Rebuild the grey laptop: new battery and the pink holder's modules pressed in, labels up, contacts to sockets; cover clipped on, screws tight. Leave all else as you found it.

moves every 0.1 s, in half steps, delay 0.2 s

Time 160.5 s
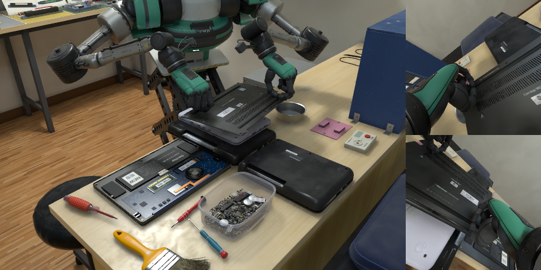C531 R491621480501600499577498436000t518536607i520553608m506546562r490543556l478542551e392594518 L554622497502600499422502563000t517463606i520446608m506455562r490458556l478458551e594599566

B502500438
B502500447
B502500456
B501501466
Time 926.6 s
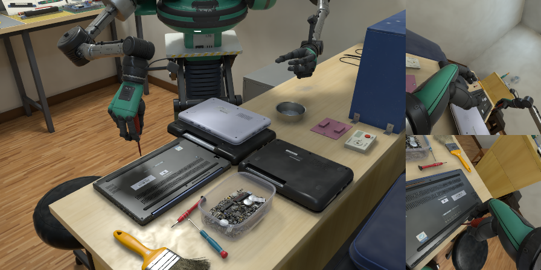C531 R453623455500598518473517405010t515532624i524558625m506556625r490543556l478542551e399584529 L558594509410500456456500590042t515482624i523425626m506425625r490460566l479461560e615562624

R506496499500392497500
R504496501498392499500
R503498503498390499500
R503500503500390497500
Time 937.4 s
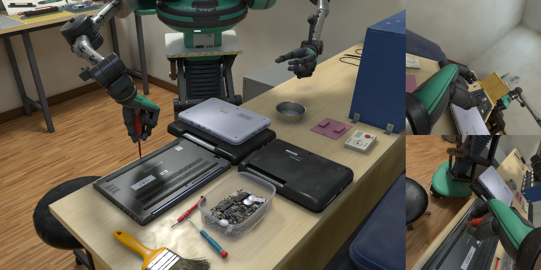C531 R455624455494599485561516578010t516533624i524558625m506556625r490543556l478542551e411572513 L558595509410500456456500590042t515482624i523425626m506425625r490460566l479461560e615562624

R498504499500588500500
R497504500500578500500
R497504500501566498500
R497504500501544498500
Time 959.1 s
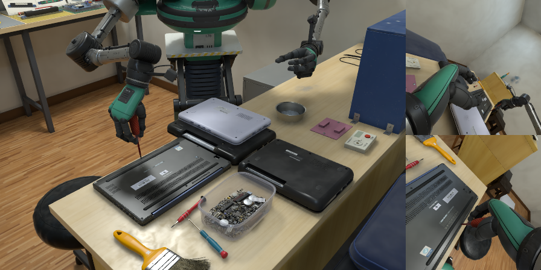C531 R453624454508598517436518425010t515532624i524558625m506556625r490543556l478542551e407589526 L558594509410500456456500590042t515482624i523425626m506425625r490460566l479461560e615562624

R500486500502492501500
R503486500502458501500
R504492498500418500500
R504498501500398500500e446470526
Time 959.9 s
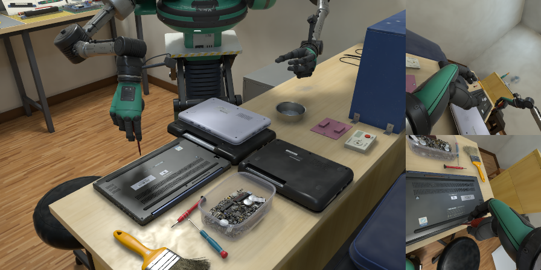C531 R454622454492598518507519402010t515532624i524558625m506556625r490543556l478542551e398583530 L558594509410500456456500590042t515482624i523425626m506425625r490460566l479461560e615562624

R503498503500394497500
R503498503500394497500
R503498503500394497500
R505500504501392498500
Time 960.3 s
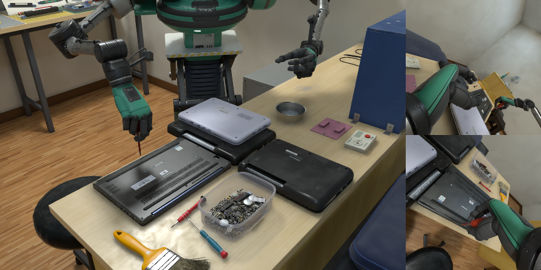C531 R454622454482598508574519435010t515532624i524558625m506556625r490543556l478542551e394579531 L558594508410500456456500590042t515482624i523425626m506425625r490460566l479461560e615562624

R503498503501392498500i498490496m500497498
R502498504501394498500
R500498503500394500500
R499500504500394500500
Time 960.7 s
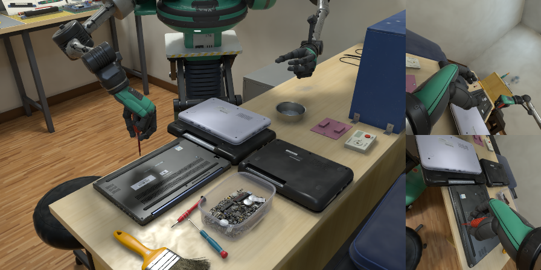C531 R455622454482598495598518506010t515532624i524558625m506556625r490543556l478542551e399579525 L558595508410500456456500590042t515482624i523425626m506425625r490460566l479461560e615562624

R497500503500394500500
R497502503502394501500
R499502502502400501500e539464462
R497500500502436501500
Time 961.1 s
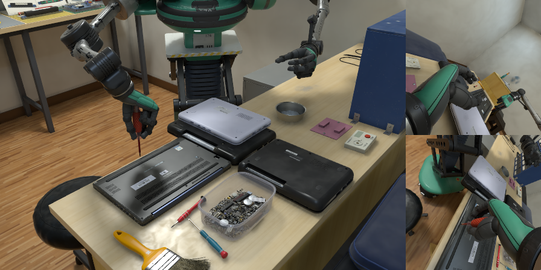C531 R455623455492598484566517573010t515532624i524558625m506556624r490543556l478542551e409577517 L558594508410500456456500590042t515482624i523425626m506425625r490460566l479461560e615562624

hold
hold
hold
R500506500
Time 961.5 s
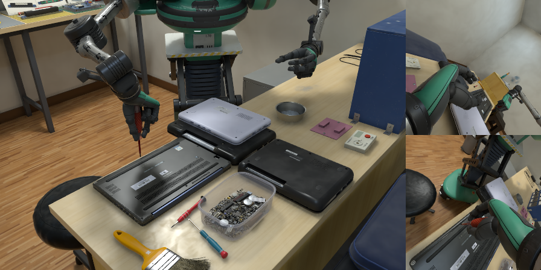C531 R455623455498599483535516592010t515532624i524558625m506556624r490543556l478542551e414572512 L558595508410500456456500590042t515482624i523425626m506425625r490460566l479461560e615562624

R499512502
hold
hold
R500500500
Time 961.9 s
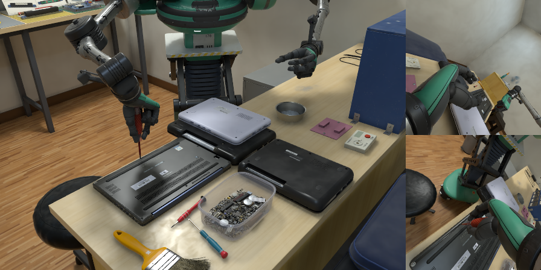C531 R455624455498599483535516592010t515532624i524558625m506556624r490543556l478542551e414572512 L558595508410500456456500590042t515482624i523425626m506425625r490460566l479461560e615562624

hold
hold
hold
R501502498
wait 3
R500500500
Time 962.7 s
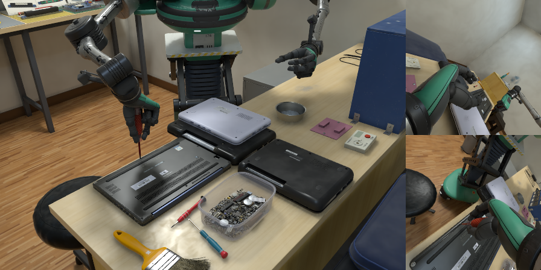C531 R455624455498599483535517592010t515532624i524558625m506556624r490543556l478542551e414572512 L558595509410500456456500590042t515482624i523425626m506425625r490460566l479461560e615562624

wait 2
R500498500
R500496500
R502496501
R502498501
R502502501
hold
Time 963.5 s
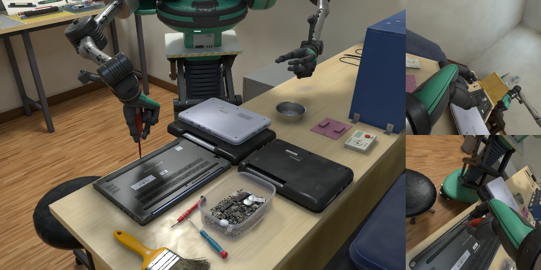C531 R455624455498599483535516592010t515532624i524558625m506556624r490543556l478542551e414572512 L558595508410500456456500590042t515482624i523425626m506425625r490460566l479461560e615562624

R500502500
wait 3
R497500500
Rm500497499
hold
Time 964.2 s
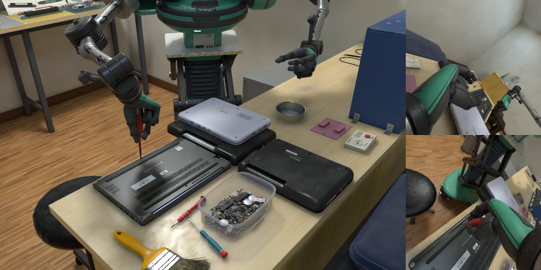C531 R455624455498599483535516592010t515532624i524558625m506556624r490543556l478542551e414572512 L558595509410500456456500590042t515482624i523425626m506425625r490460566l479461560e615562624

hold
R500500500500506500500
R501502498500520500500
R501504498500534500500
R501504498500544500500
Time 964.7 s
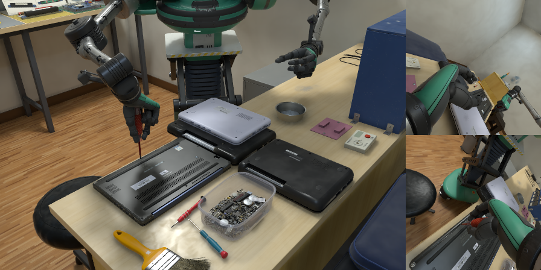C531 R455624455498599483536517592010t515532624i524558625m506556625r490543556l478542551e414573512 L558595508410500456456500590042t515482624i523425626m506425625r490460566l479461560e615562624

R501504498500554500500
R500504497500560500500
R500506497500560500500
R498506499500562500500
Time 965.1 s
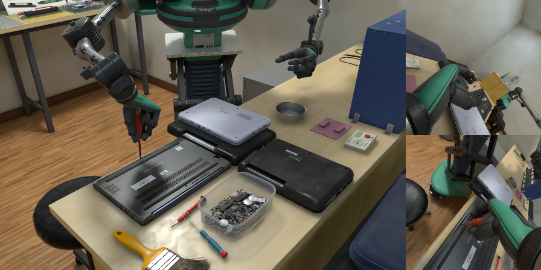C531 R455624455492598484562517576010t515532624i524558625m506556625r490543556l478542551e411574514 L558595509410500456456500590042t515482624i523425626m506425625r490460566l479461560e615562624

R498506499500562500500
R498504499500562500500
R498506499500558500500
R498506499500552500500
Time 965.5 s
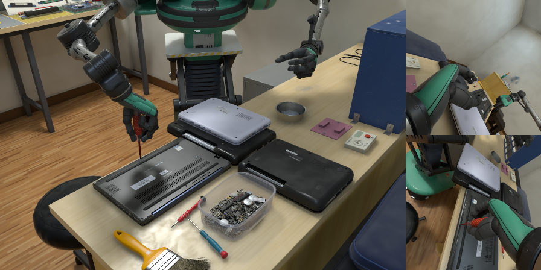C531 R455624454486598489589517542010t515532624i524558625m506556625r490543556l478542551e405577519 L558595509410500456456500590042t515482624i523425626m506425625r490460566l479461560e615562624

R499506502500538500500
R499506502500520500500
hold
hold
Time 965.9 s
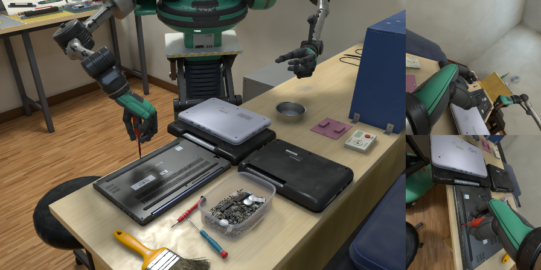C531 R455624454483598494598518507010t515532624i524558625m506556625r490543556l478542551e400578524 L558594509410500456456500590042t515482624i523425626m506425625r490460566l479461560e615562624

R499506502500502500500
R499506502500514500500
R498506499502530501500
R498506499503544500500
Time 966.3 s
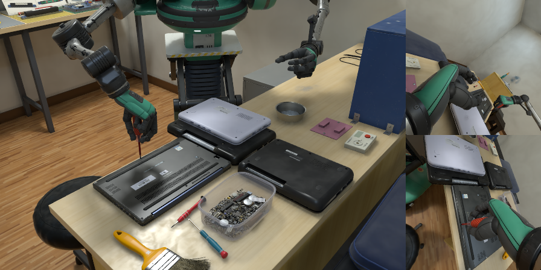C531 R455624454483598494598517504010t515532624i524558625m506556625r490543556l478542551e399578524 L558595509410500456456500590042t515482624i523425626m506425625r490460566l479461560e615562624

R498506499501552498500
R497506500500556500500
R496506499500560500500
R497506497502560501500
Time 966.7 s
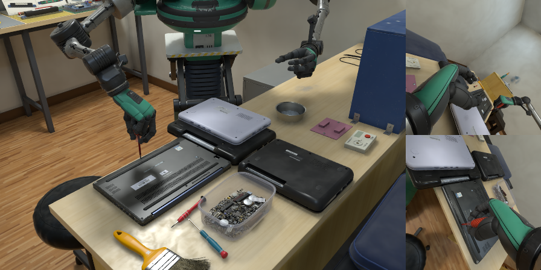C531 R455624454482598500596517476010t515532624i524558625m506556625r490543556l478542551e397578527 L558594509410500456456500590042t515482624i523425626m506425625r490460566l479461560e615562624

R498506499503560500500
R497506500500558500500
R497506500500556500500t504516495
R497506500500554500500
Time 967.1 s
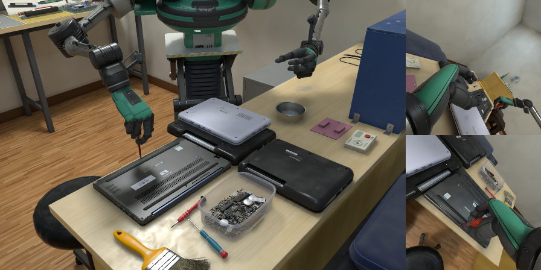C531 R454624454484598508577518439010t515532624i524558625m506556625r490543556l478542551e394578531 L558594509410500456456500590042t515482624i523425626m506425625r490460566l479461560e615562624

R497506500502550501500
R499506502502530501500
R500506500500512500500
hold
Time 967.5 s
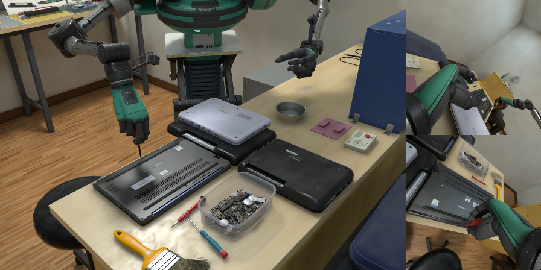C531 R454624454488598513548517414010t516533624i524558625m506556625r490543556l478542551e393579532 L558594509410500456456500590042t515482624i523425626m506425625r490460566l479461560e615562624

hold
R499506502502502501500
R499506502502512501500
R499506502500526500500
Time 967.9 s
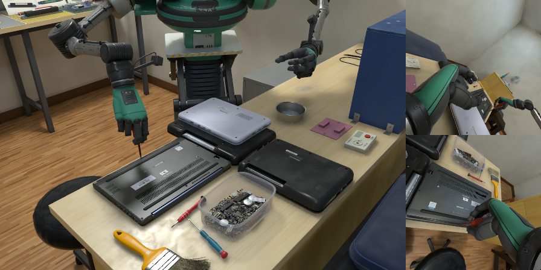C531 R454624454488598513543517411010t516532624i524558625m506556625r490543556l478542551e393580532 L558594509410500456456500590042t515482624i523425626m506425625r490460566l479461560e615562624

R499506502500540500500
R499508502503550500500
R497506500503554500500
R496506502502556501500
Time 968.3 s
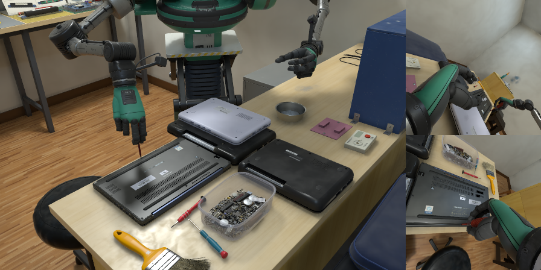C531 R454624454491598515527517405010t516532624i524558625m506556625r490543556l478542551e394580532 L558594509410500456456500590042t515482624i523425626m506425625r490460566l479461560e615562624

R497508503500560500500
R497508503500562500500
R497506503502564501500
R497506503502562501500
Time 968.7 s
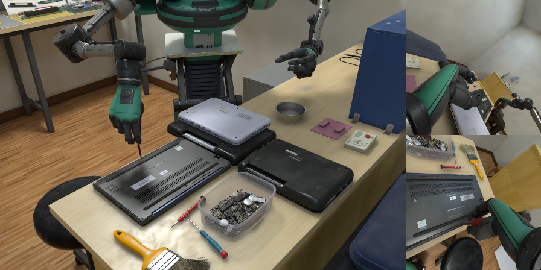C531 R453624454498598518487517402010t516532624i524558625m506556625r490543556l478542551e398583530 L558594509410500456456500590042t515482624i523425626m506425625r490460566l479461560e615562624

R497506503502558501500
R497506503502550501500t502516495m500498499
R499506502502530501500
hold
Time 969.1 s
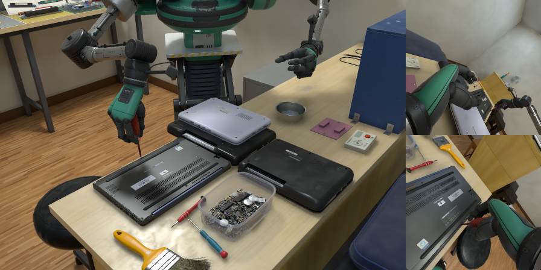C531 R453624454506598517447517417010t516532624i524558625m506556625r490543556l478542551e404587527 L558594509410500456456500590042t515482624i523425626m506425625r490460566l479461560e615562624

hold
R500496500
R500486500502494501500
R503484500500458500500
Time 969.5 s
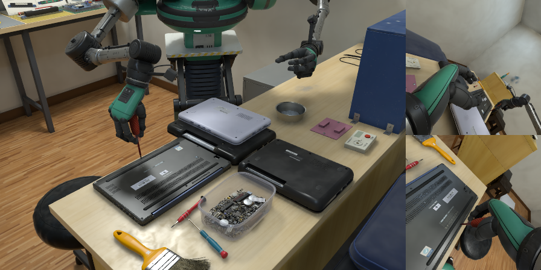C531 R453624454508598516436518425010t515532624i524558625m506556625r490543556l478542551e406588526 L558594509410500456456500590042t515482624i523425626m506425625r490460566l479461560e615562624

R504492498500418500500
R504498501499398502500e449470525
R506498499500392500500
R506498499500392500500
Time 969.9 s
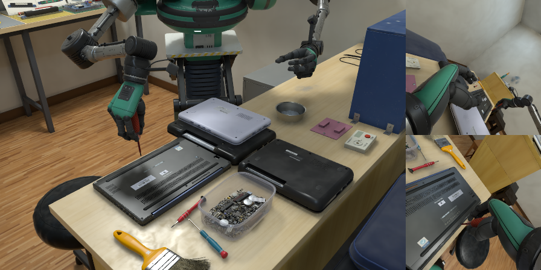C531 R453622454502598519461518410010t515533624i524558625m506556625r490543556l478542551e402586528 L558595508410500456456500590042t515482624i523425626m506425625r490460566l479461560e615562624

R506500499498392499500
R506500502498394499500
R504498501500394497500
R504498501501394498500
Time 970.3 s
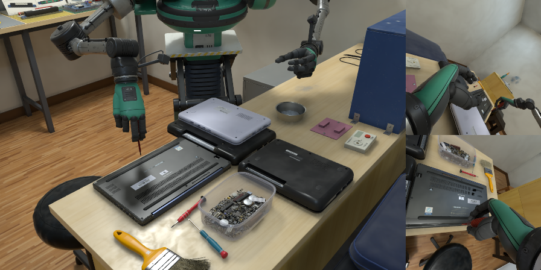C531 R454623454488598515535519408010t516533624i524558625m506556625r490543556l478542551e394580532 L558595508410500456456500590042t515482624i523425626m506425625r490460566l479461560e615562624

R503498503498392499500
R505498504498392499500
R502498504501394498500
R500500503501394498500
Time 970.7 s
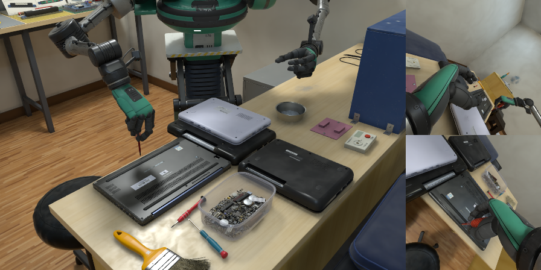C531 R455622454481598503589519459010t516533624i524558625m506556625r490543556l478542551e395578529 L558594508410500456456500590042t515482624i523425626m506425625r490460566l479461560e615562624

R500500503500394500500
R500500503500394500500
R497500503500394500500
R496500502502394501500
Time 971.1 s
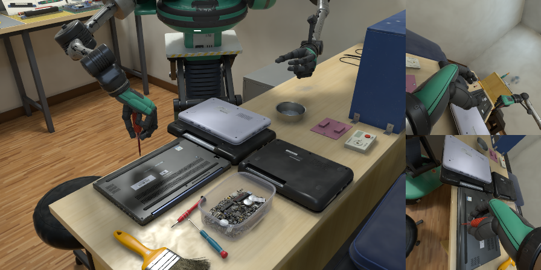C531 R455623454485598489593518533010t516533624i524558625m506556625r490543556l478542551e403578521 L558595508410500456456500590042t515482624i523425626m506425625r490460566l479461560e615562624

R496500502502400501500e540472463
R499500502502436501500
hold
hold
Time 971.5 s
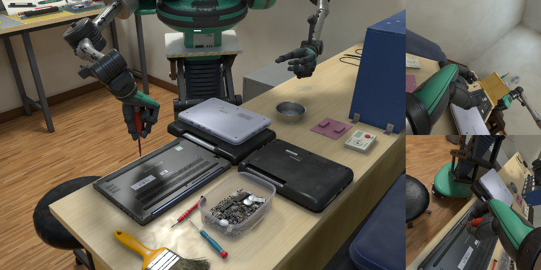C531 R455623455498598483544517588010t516533624i524558625m506556625r490543556l478542551e413574513 L558594508410500456456500590042t515482624i523425626m506425625r490460566l479461560e615562624

hold
R497504500
R496506499
R497508500
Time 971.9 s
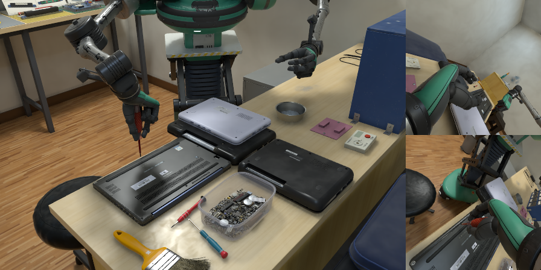C531 R455623455499599483535516592010t516533624i524558625m506556625r490543556l478542551e414573512 L558594509410500456456500590042t515482624i523425626m506425625r490460566l479461560e615562624

R498506499
R500504500
hold
hold
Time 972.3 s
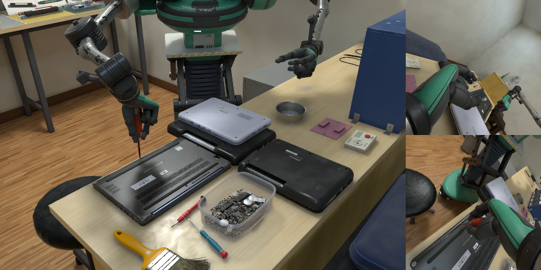C531 R455624455499599483535516592010t516533624i524558625m506556625r490543556l478542551e414573512 L558595508410500456456500590042t515482624i523425626m506425625r490460566l479461560e615562624

hold
hold
R502500501
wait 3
R502502501
hold
R502502501
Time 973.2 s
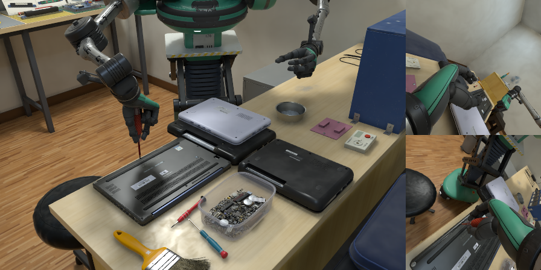C531 R455624455498599483535516592010t516533624i524558625m506556625r490543556l478542551e414573512 L558595508410500456456500590042t515482624i523425626m506425625r490460566l479461560e615562624

hold
R502502501
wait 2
R502500501
R502498501
hold
R503498503
R503500503
hold
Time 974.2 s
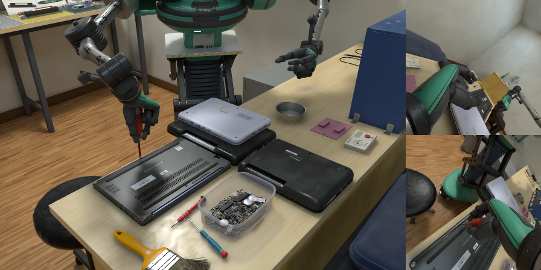C531 R455624455498598483535517592010t516532624i524558625m506556625r490543556l478542551e414573512 L558595508410500456456500590042t515482624i523425626m506425625r490460566l479461560e615562624

hold
hold
R497502500t501516495m500498500
R496502499
hold
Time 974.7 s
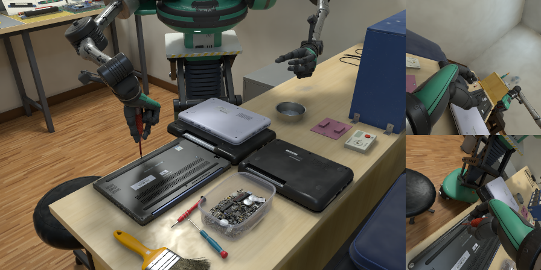C531 R455624455499599483535516592010t516533624i524558625m506556625r490543556l478542551e414573512 L558595509410500456456500590042t515482624i523425626m506425625r490460566l479461560e615562624

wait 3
R498500499
R498498499
R497500497
hold
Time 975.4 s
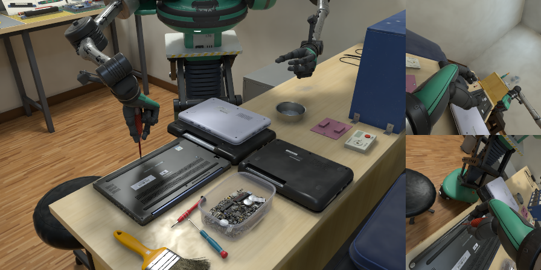C531 R455624455499599483535516592010t515533624i524558625m506556625r490543556l478542551e414573512 L558595509410500456456500590042t515482624i523425626m506425625r490460566l479461560e615562624

R500502500
R500502500
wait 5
R500498500t502516495m500497498
hold
R502498501
R502498501
hold
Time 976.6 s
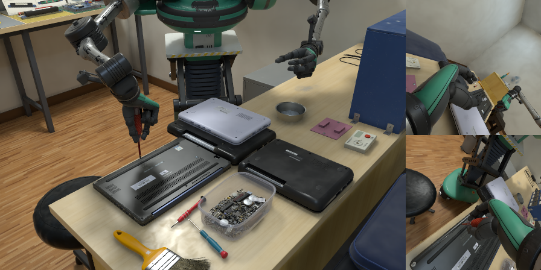C531 R455624455499599483535516592010t515533624i524558625m506556625r490543556l478542551e414573512 L558595508410500456456500590042t515482624i523425626m506425625r490460566l479461560e615562624

R500500500
R500502500
hold
hold
R500500500500502500500
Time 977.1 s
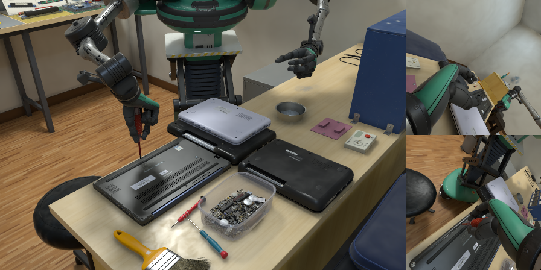C531 R455624455499599483535516592010t515533624i524558625m506556625r490543556l478542551e414573512 L558595508410500456456500590042t515482624i523425626m506425625r490460566l479461560e615562624

R500502500500512500500
R501504498500526500500
R501504498500540500500
R501504498500550500500
R500504497500556500500
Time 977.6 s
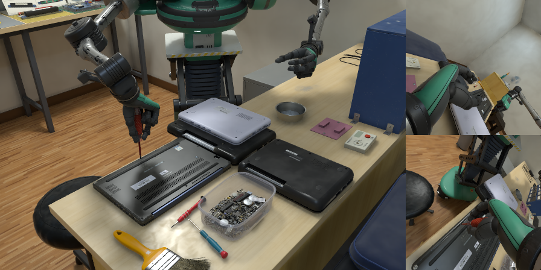C531 R455624455497599483543517589010t515533624i524558625m506556625r490543556l478542551e413574513 L558594509410500456456500590042t515482624i523425626m506425625r490460566l479461560e615562624

R498504499500560497500
R498506499500562497500
R498506499500562500500
R501504498500562500500
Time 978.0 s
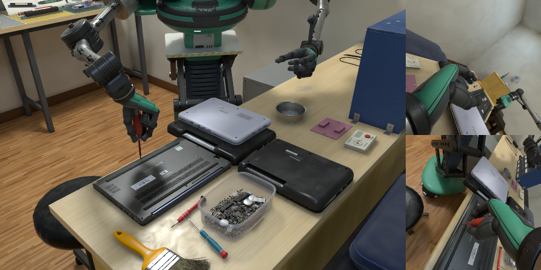C531 R455624455491598485574517565010t515533624i524558625m506556625r490543556l478542551e409576516 L558595509410500456456500590042t515482624i523425626m506425625r490460566l479461560e615562624

R501504498501562498500
R498506499501556498500
R497506500501548498500
R499504502500530500500
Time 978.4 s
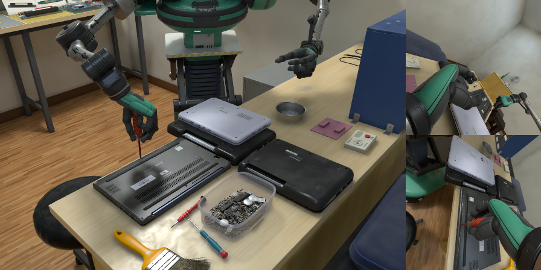C531 R455624454485598491595517527010t515533624i524558625m506556625r490543556l478542551e403578522 L558595509410500456456500590042t515482624i523425626m506425625r490460566l479461560e615562624

hold
Rt504516495
hold
hold
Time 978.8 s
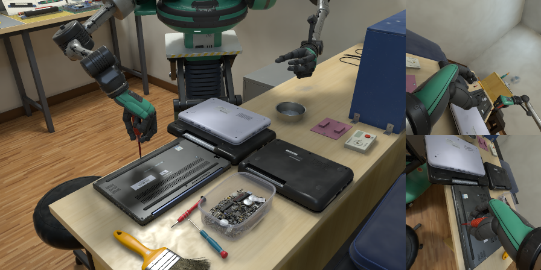C531 R455624454484598494599517504010t515533624i524558625m506556625r490543556l478542551e399579525 L558595509410500456456500590042t515482624i523425626m506425625r490460566l479461560e615562624

hold
R500506500501502498500
R498506499501514498500
R497506500502530501500
R497506500502544501500
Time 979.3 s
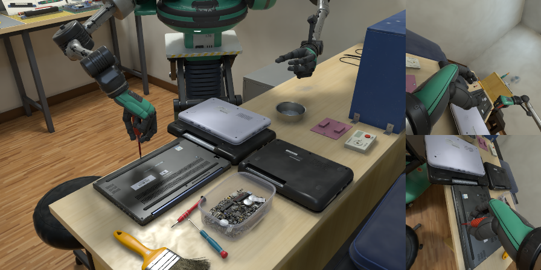C531 R455624454484599494599516504010t515533624i524558625m506556624r490543556l478542551e399579525 L558594509410500456456500590042t515482624i523425626m506425625r490460566l479461560e615562624

R498506499502552501500
R498506499500556500500
R497506500500560500500
R497506500501560498500
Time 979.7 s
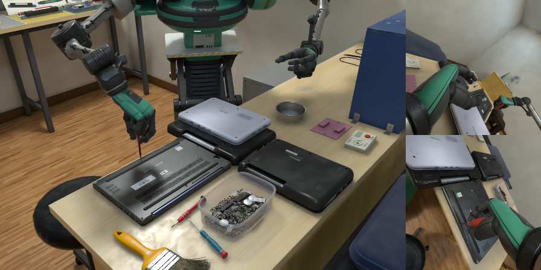C531 R455624454483598499596517476010t515533624i524558625m506556624r490543556l478542551e397579528 L558594509410500456456500590042t515482624i523425626m506425625r490460566l479461560e615562624

R498506499503560500500
R498506499502558501500
R497506500502558501500
R497506500500554500500
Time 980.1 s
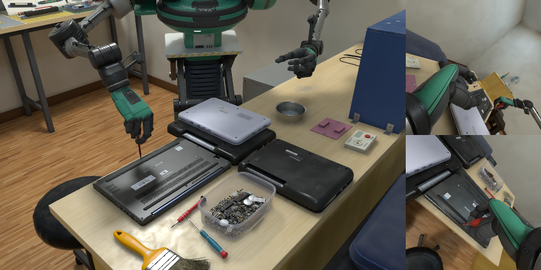C531 R454624454484599506577516438010t515533624i524558625m506556625r490543556l478542551e394580532 L558594509410500456456500590042t515482624i523425626m506425625r490460566l479461560e615562624

R497506500500548500500
R500506500502530501500
R500506500502512501500
hold
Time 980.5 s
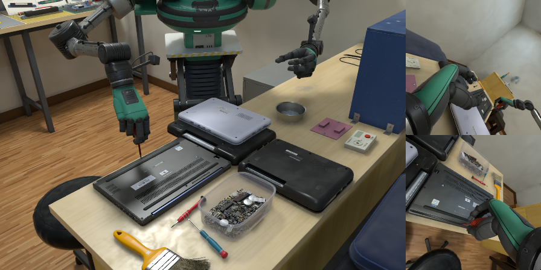C531 R454624454488599512548516414010t516533624i524558625m506556624r490543556l478542551e393581533 L558594509410500456456500590042t515482624i523425626m506425625r490460566l479461560e615562624

hold
R499506502500508500500
R499506502500522500500
R499506502503534500500
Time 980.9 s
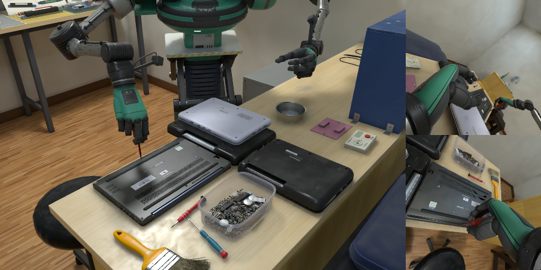C531 R454624454488598513543517412010t516533624i524558625m506556624r490543556l478542551e394581533 L558594509410500456456500590042t515482624i523425626m506425625r490460566l479461560e615562624

R499506502503544500500
R497506500500552500500
R496506502500556500500
R497506503502560501500
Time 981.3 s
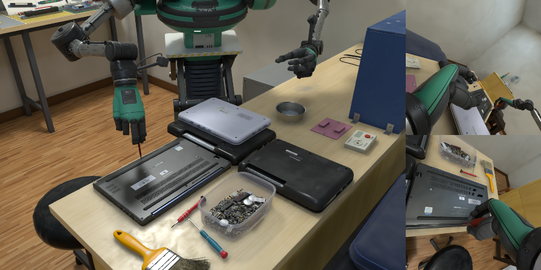C531 R454624454491598515523517404010t516533624i524558625m506556624r490543556l478542551e395582532 L558594509410500456456500590042t515482624i523425626m506425625r490460566l479461560e615562624

R496506502502562501500
R496506502502562501500t502516495m501498500
R497506503502564501500
R497506503502562501500
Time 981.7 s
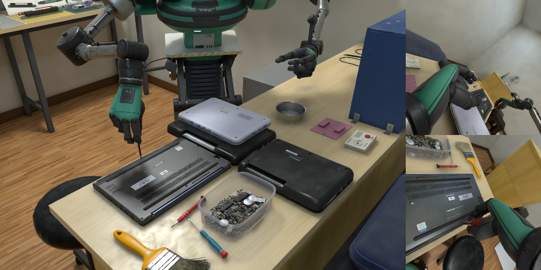C531 R453624454498598517481517403010t516533624i524558625m506556624r490543556l478542551e399586530 L558594509410500456456500590042t515482624i523425626m506425625r490460566l479461560e615562624

R499504502502556501500
R499504502502540501500
hold
R500504500500506500500
